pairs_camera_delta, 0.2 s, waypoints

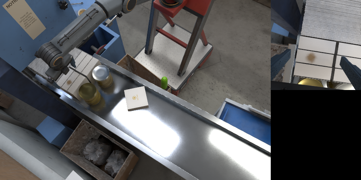R -365 -74 1132, -10 25 96, 52 -81 26, 128. Camera 1969, -11 -38 -92

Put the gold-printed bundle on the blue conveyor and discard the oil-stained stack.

position x=-6 y=+5 z=+3 rotation rx=-0.7 ry=-0.4 rz=+1.4
